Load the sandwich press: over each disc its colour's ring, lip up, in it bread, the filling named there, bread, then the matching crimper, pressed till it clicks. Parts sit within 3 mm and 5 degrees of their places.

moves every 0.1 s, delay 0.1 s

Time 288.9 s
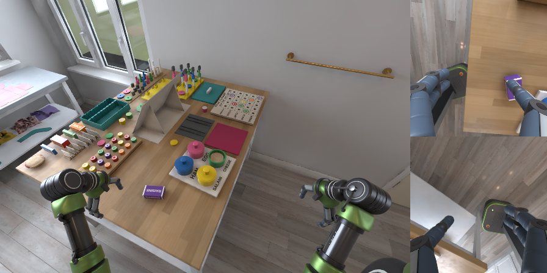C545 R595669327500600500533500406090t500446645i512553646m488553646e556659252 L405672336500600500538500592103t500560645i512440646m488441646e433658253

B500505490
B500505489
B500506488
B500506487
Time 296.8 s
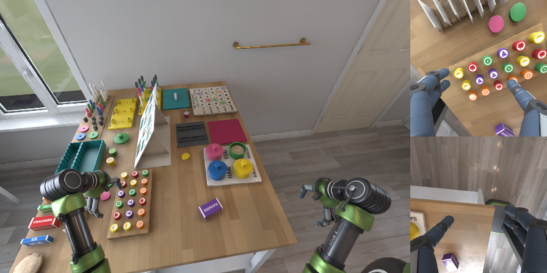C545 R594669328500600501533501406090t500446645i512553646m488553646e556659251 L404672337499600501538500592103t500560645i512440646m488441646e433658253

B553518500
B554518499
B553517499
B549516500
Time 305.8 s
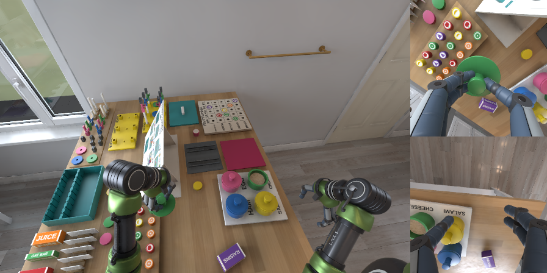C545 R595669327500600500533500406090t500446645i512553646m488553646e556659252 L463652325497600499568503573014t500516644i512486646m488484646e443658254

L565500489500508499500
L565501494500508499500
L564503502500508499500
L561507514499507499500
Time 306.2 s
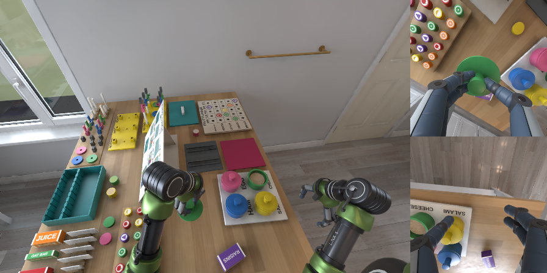C545 R595669327500600500533500406090t500446645i512553646m488553646e556659252 L487652322497600499575503566014t500516644i512486646m488484646e449657257

L557510526499506499500
L553513536500505499500
L549514541500504499500
L547515543501503499500
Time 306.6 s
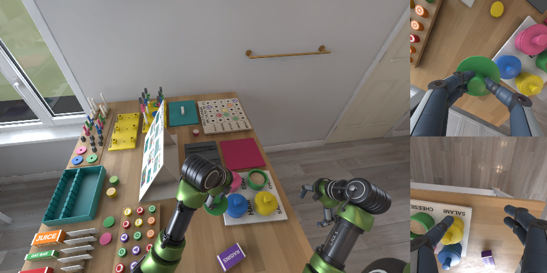C545 R595669327500600500533500406090t500446645i512553646m488553646e556659252 L509656330497600498581504559014t500516644i512486646m488484646e458654265

L546514543501503499500
L546514543501503499500
L547514543500504500500
L547515544
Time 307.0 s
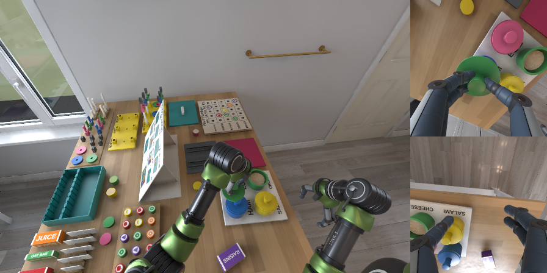C545 R595669327500600500533500406090t500446645i512553646m488553646e556659251 L524661343497600498583504556014t500516644i512486646m488484646e468647276

L546515544501503499500
L545515543501503499500
L543515541501503499500
L540517538501502499500
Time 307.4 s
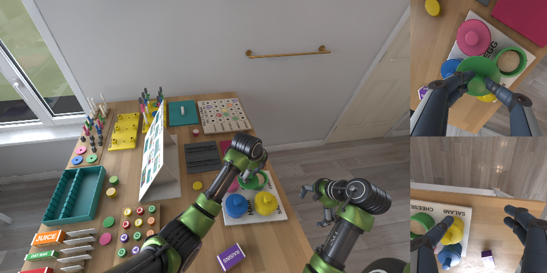C545 R595669326500600500533500406090t500446645i512553646m488553646e556659251 L544667360496600498585505552014t500516644i512486646m488484646e479636288

L535519534501502499500
L524519524501501499500
L512515514501499499500
L503510506
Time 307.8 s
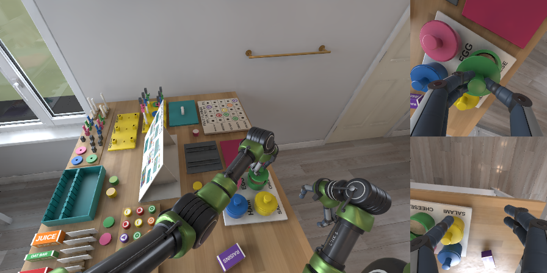C545 R595669326500600500533500406090t500446645i512553646m488553646e555659251 L558674372496600498587505549014t500516644i512486645m488484646e489620298

hold
hold
L498499500
hold
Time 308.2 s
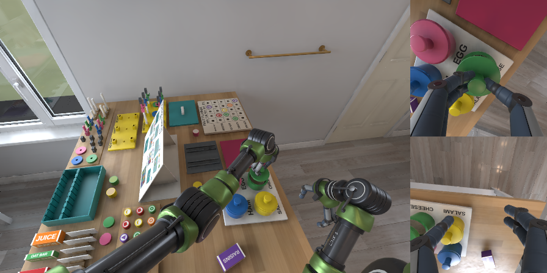C545 R595669326500600500533500406090t500446645i512553646m488553646e556659251 L559677374496600498586504550014t500516644i512486645m488484646e490617300

L499500500i500513495m500517492
L499505499500500499500
L498511498499500498500
L498515498
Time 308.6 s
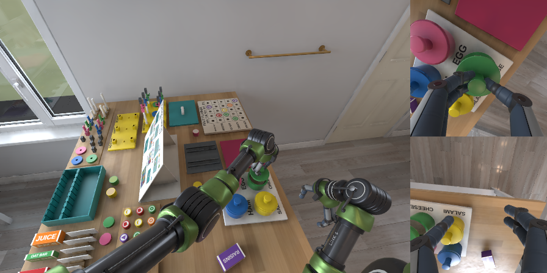C545 R595669326500600500533500406090t500446645i512553646m488553646e556659251 L559678374497600498586504550014t500516644i512486645m488484646e490617300

L498516499
L498514499
L498512498
L499507498
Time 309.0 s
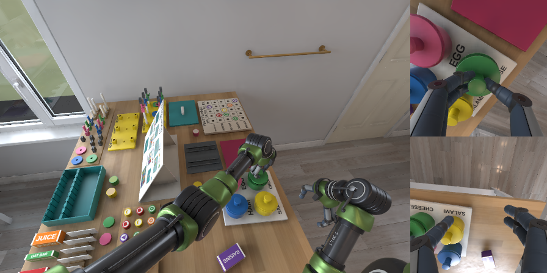C545 R595669326500600500533500406090t500446645i512553646m488553646e556659251 L559684374498600497586503550014t500516644i512486645m488484646e490616300

hold
hold
hold
hold
hold
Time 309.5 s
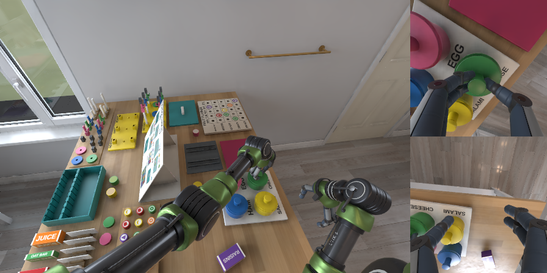C545 R595669326500600500533500406090t500446645i512553646m488553646e556659251 L559686374498600497586503550014t500516644i512486645m488484646e490616301

L498498499
hold
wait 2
L498504498
L498508498
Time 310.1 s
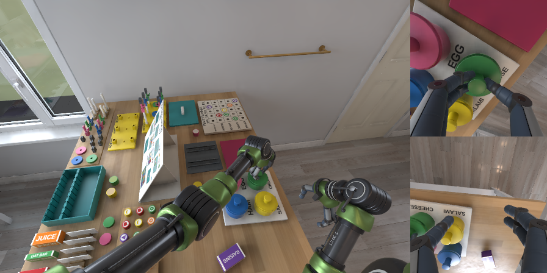C545 R595669326500600500533500406090t500446645i512553646m488553646e556659251 L559686374498600497586503550014t500516644i512486645m488484646e490616300

L498512498
L498516498
L497520498
L497522497t500483492m500514495
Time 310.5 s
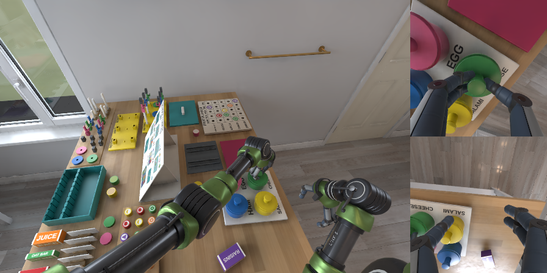C545 R595669327500600500533500406090t500446645i512553646m488553646e556659252 L560687376499600498586502550013t500515644i512486645m488484645e491615302

L496522497
hold
hold
hold
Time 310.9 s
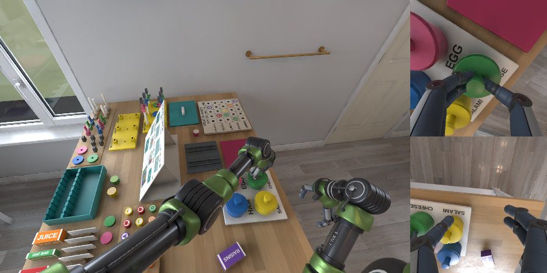C545 R595669328500600500533500406090t500446645i512553646m488553646e557659253 L560687377499600498586502551013t500513642i512484644m488482644e493612305

L496515497
L496509497
L496503497
L496498497
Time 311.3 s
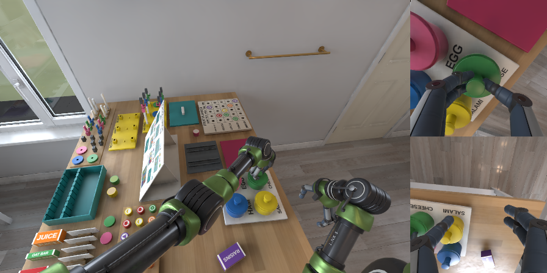C545 R595669327500600500533500406090t500446645i512553646m488553646e556659253 L560687376498600498586503551013t500513642i512484645m488482645e492613304

L496496497
L496495497
L497495497
hold
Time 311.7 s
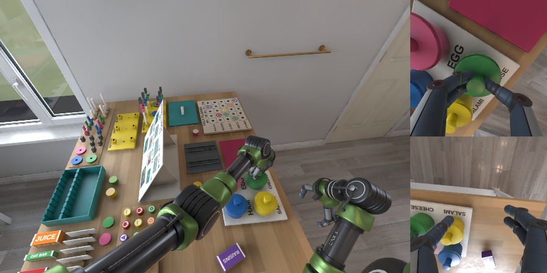C545 R594669326500600500533500406090t500446645i512553646m488553646e556659251 L558686374498600497586503550013t500514643i512485646m488483645e490616300

L499497498
hold
hold
L499499499
L499500499
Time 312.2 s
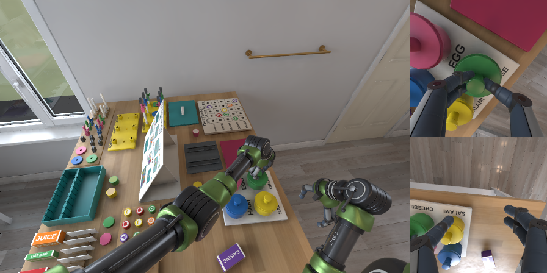C545 R595669326500600500533500406090t500446645i512553646m488553646e556659251 L558685374498600497586503550013t500514643i512485646m488483646e490617300

L500502499
L500503498
hold
Lt500491496i500508497m500509497
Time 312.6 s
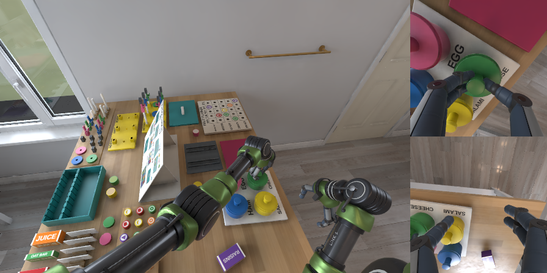C545 R595669326500600500533500406090t500446645i512553646m488553646e556659251 L559686374498600497586503550013t500514643i512485646m488483646e490616301

Lt500499500i500501500m500501500
L498498499t500501500i500499500m500499500
Lt500502500i500497500m500497500
L499498499t500503500i500496500m500496500
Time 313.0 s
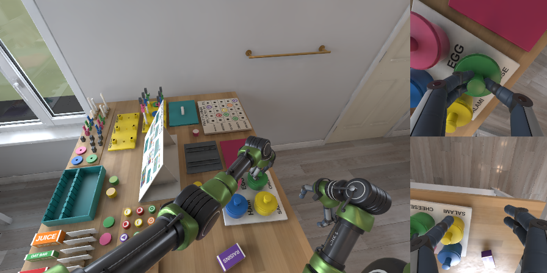C545 R595669326500600500533500406090t500446645i512553646m488553646e556659251 L559686374498600497586503550016t500516644i512484646m488482646e490616301

Lt500507500i500491500m500492500
L499498498t500511501i500489500m500491500
Lt500509502m500494501
Lt500506502i500495501
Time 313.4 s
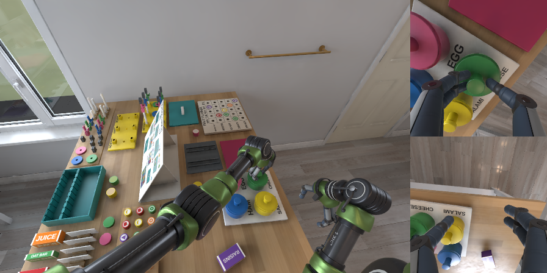C545 R595669326500600500533500406090t500446645i512553646m488553646e556659251 L559686374498600497586503550031t500523644i512476646m488474646e490616301

Lt500503501
L499495499t500501500i500500501
L499489499i500501500
L496479498
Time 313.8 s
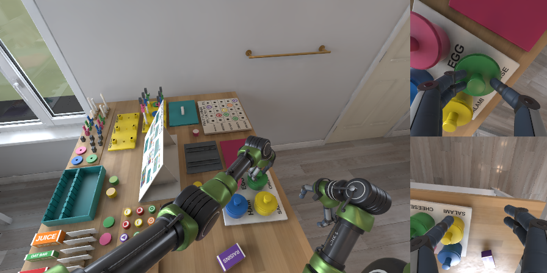C545 R595669326500600500533500406090t500446645i512553646m488553646e556659251 L559686374498600497586503550041t500529645i512471647m488471647e490616300

L490468496
L478463493t500508500i500493500m500493500
L463464490t500516500i500484500m500484500
L450472486t500516500i500484500m500484500
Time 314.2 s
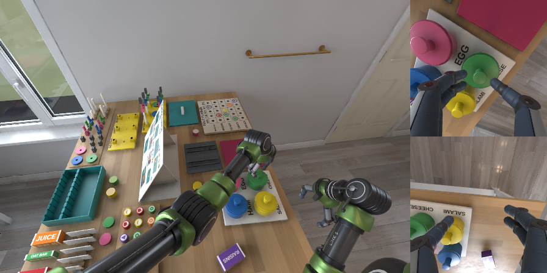C545 R594669326500600500533500406090t500446645i512553646m488553646e555659251 L556676373498600498586503550043t500531645i512471647m488470647e487621298

L442478484500500500500
L439483484
L437485483
L438487484
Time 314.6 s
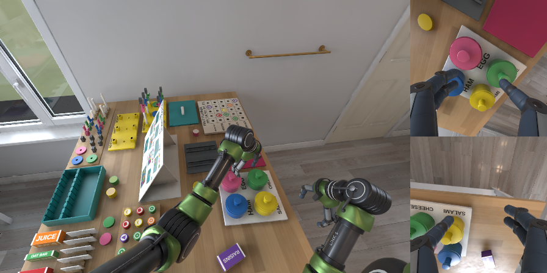C545 R595669326500600500533500406090t500446645i512553646m488553646e556659251 L537667369499600498586502551073t500546645i512455647m488455647e476635292

L441488484
L450490487
L463493490500500500500
L477496494
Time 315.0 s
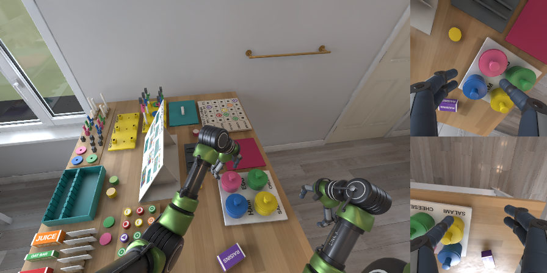C545 R595669326500600500533500406090t500446645i512553646m488553646e556659251 L516663364499600498586502551074t500546645i512455647m488455647e465643286

L489498497
L496499498
hold
hold
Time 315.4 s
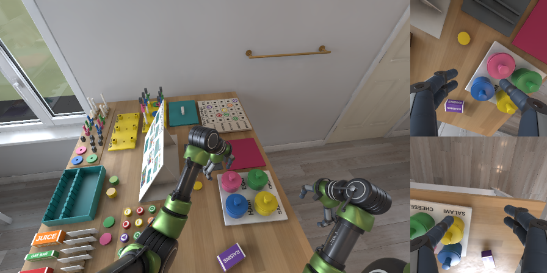C545 R595669326500600500533500406090t500446645i512553646m488553646e556659251 L510662362499600498586501551074t500546645i512455647m488455647e462645285

hold
hold
hold
hold
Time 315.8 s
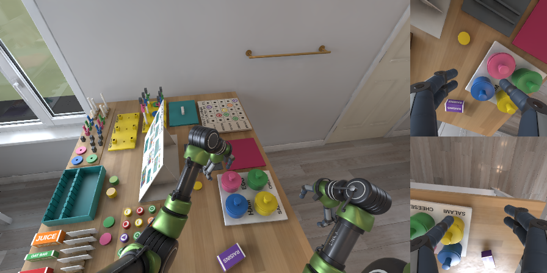C545 R595669326500600500533500406090t500446645i512553646m488553646e556659251 L510662362499600498586502551074t500546645i512455647m488455647e462645285

hold
hold
hold
hold
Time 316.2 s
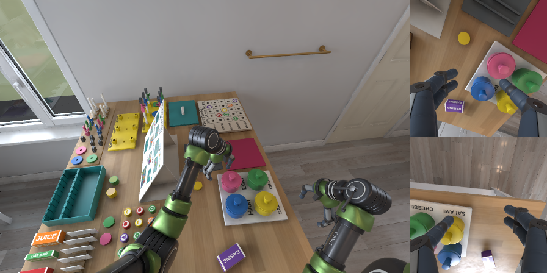C545 R595669326500600500533500406090t500446645i512553646m488553646e556659251 L511662362499600498586502551074t500546645i512455647m488455647e462645285

done
